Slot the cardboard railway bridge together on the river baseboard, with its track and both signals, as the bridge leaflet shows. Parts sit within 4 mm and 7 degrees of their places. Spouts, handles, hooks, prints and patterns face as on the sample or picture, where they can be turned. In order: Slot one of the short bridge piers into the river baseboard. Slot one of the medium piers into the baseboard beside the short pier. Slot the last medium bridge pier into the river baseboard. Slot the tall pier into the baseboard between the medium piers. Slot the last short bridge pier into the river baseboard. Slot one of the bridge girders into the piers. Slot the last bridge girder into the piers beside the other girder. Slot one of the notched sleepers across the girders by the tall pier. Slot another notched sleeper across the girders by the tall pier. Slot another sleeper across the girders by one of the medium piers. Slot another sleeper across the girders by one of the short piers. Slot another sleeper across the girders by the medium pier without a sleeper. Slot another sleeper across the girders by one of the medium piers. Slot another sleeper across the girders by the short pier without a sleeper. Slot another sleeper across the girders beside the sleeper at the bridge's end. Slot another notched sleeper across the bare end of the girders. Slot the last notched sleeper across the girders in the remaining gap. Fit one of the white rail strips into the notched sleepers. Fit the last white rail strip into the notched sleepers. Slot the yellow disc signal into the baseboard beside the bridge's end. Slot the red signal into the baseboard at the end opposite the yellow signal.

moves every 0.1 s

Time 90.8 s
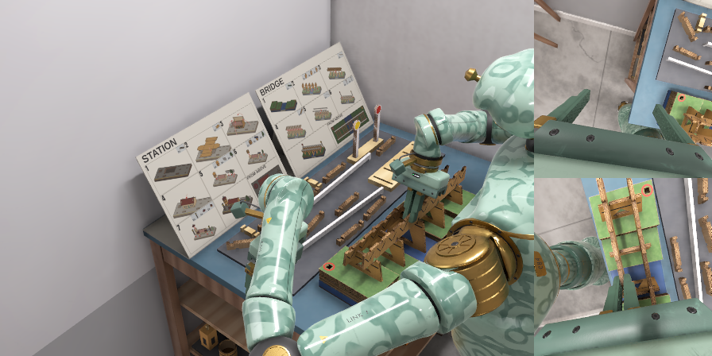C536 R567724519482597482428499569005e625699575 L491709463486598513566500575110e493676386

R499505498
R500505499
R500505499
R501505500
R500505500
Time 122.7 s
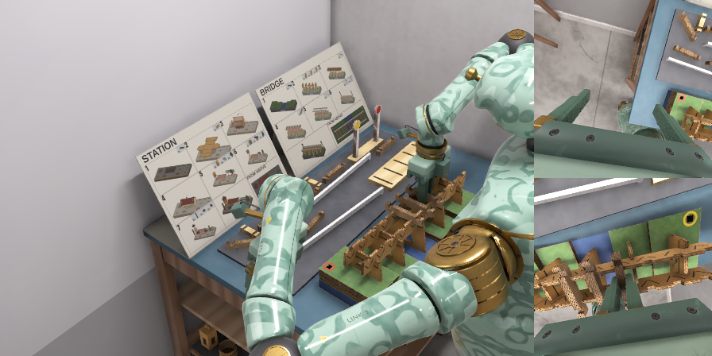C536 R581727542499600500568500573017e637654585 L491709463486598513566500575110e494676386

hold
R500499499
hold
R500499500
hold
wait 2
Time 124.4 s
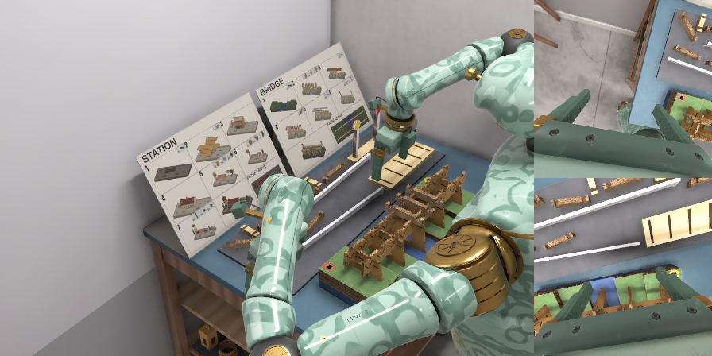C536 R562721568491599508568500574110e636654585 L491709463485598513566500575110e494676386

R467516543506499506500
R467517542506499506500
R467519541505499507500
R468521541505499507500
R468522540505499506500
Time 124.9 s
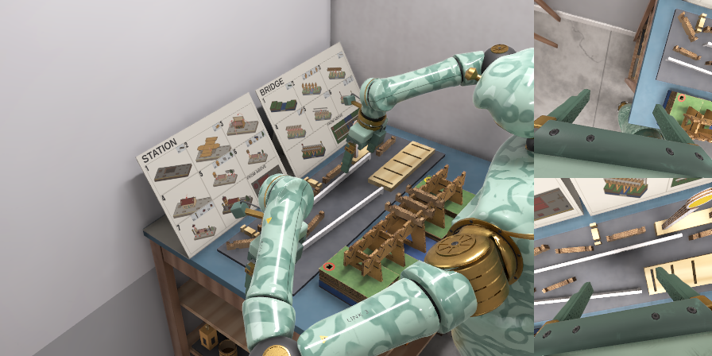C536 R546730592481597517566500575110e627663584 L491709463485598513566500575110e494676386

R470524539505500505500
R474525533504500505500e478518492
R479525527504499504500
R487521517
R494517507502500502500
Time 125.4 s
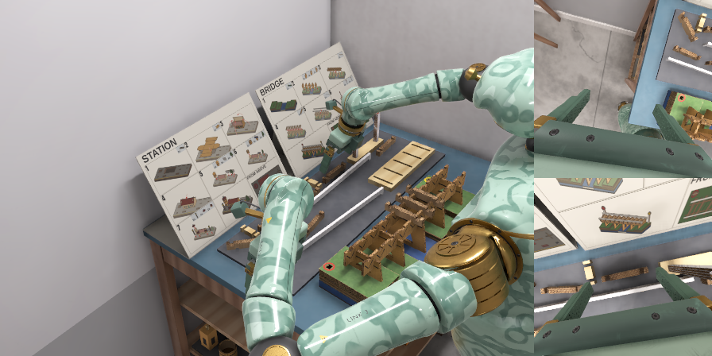C536 R535743608476594522565499576110e616673580 L491709463485598513566500575110e494676386

R498509502
hold
hold
hold
R500505500
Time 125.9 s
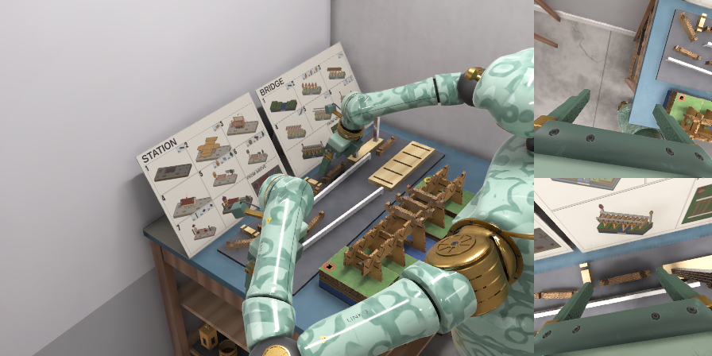C536 R534745609474594523566499575110e616674580 L491709463486598513566500575110e494676386

R500510500
R500514500
R500514500
R501512500
R501508500
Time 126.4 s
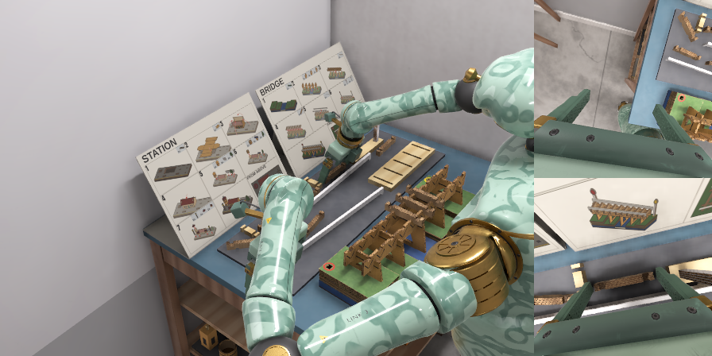C536 R534752609475594523566499575110e615678579 L491709463486598513566500575110e494676386

hold
hold
R500500500500500500484
hold
hold
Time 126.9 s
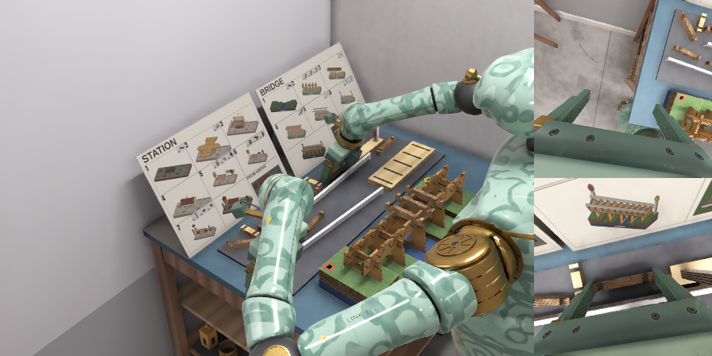C536 R534753609475594523566499575098e614679579 L491709463486598513566500575110e494676386

hold
hold
R500500499500500500495
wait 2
R501500500
R501498500
R501493500
R500485498500498500500
R501475492500494500500
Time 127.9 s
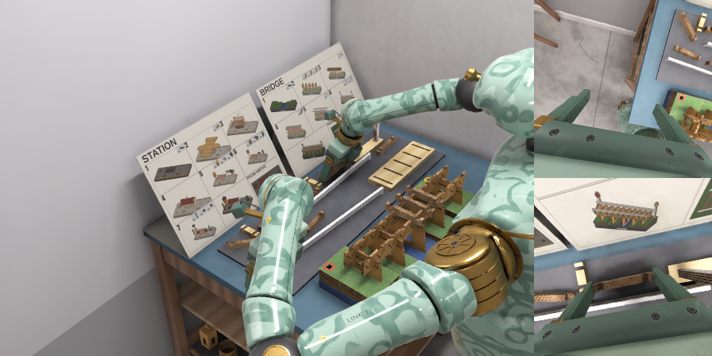C536 R534749608474594523564499577098e615677579 L491709463486598513566500575110e494676386

R502468484500491500500
R503465473500487500500e514479508
R505467463499484500500e514479508
R506472457499482499500
R506476456499481499500
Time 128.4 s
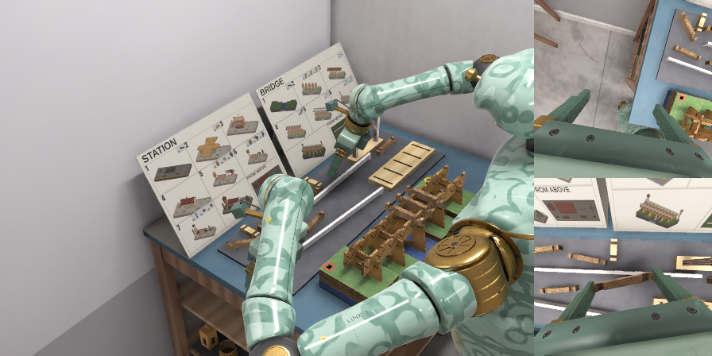C536 R535732591469594515541499591098e623668583 L491709463486598513566500575110e493676386

R505480456500481500500
R506483457500481500500
R505485458499482500500
R505487458499482499500
R505488458500481499500
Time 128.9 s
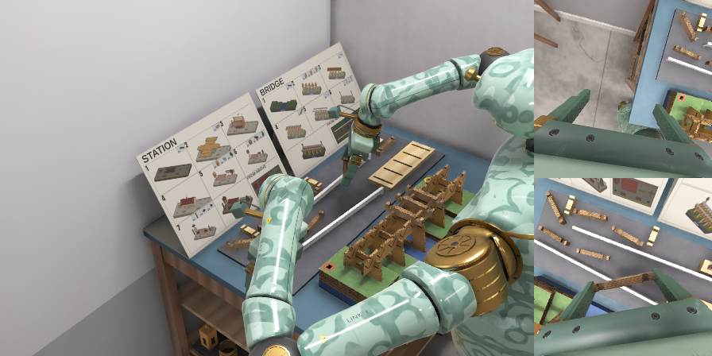C536 R537724569466594504509499600098e625664584 L491709463486598513566500575110e493676386

R506488459500481500500
R506489459499481500500
R506491459499482500500
R506492458500482500500
R506492458500481500500
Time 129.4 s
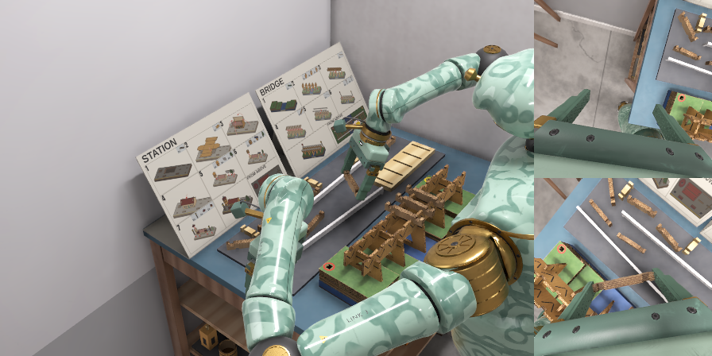C536 R539719547467594492475499597098e622662583 L491709463486598513566500575110e493676386

R506492457500481500500
R507493456499482499500
R507494454499482500500
R507494452500482500500
R508496450500482500500
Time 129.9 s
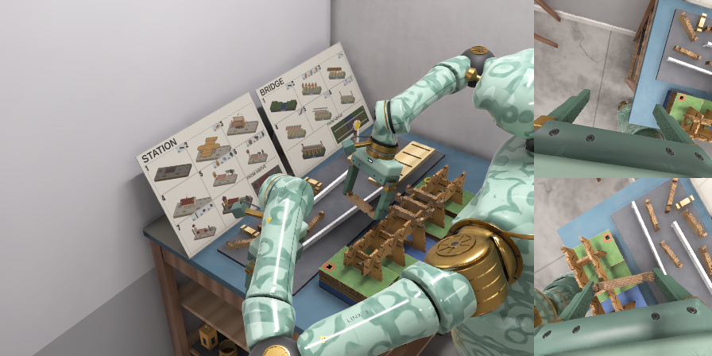C536 R541716522471594482444499583098e613661580 L491709463485598513566500575110e493676386

R508498449500483500500
R508503452499485500500
R507507460499488500500
R504511476499493500500
R502512490500497500500
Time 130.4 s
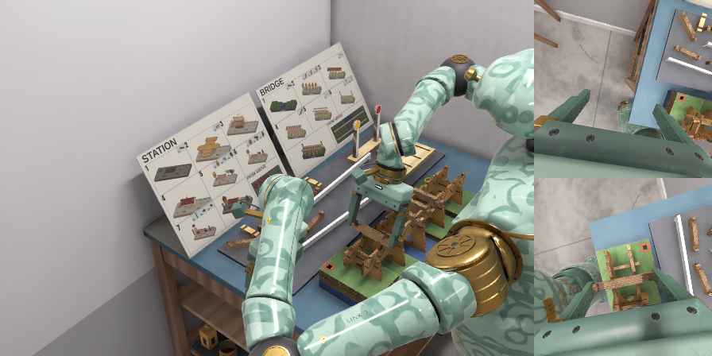C536 R543719503476594476428500569098e601662573 L491709463486598513566500575110e493676386

R501508498
hold
hold
hold
R500501500
R500503500
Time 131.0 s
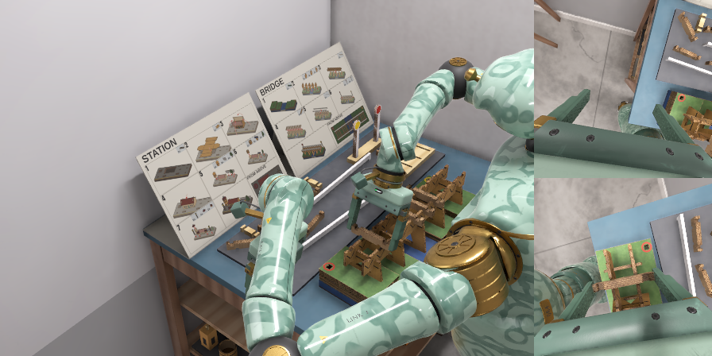C536 R543721502476594476427499569098e600664573 L491709463486598513566500575110e493676386

R500505499
R500505499
R500505500
R500506500
R501505500
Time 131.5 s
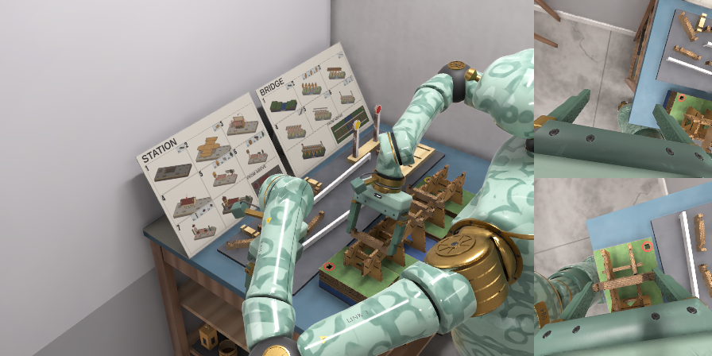C536 R543724502476594476428499569098e600666573 L491709463486598513566500575110e493676386

R502504500
R502502501
R500502501
R498502501
R498501499
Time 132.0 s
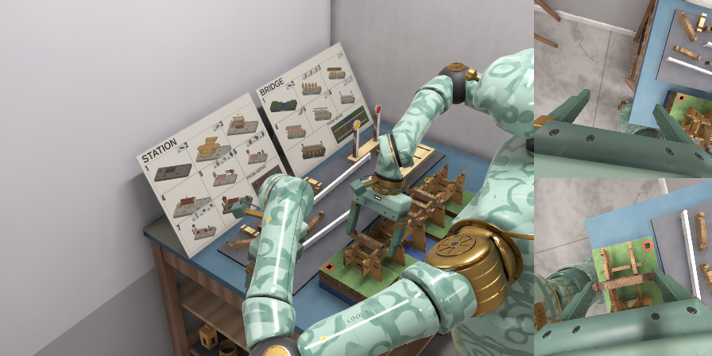C536 R543725503476594476428499569098e600667573 L491709463485598513566500575110e493676386

R499501497
R501501497
R503502498
R503503500
R502504501
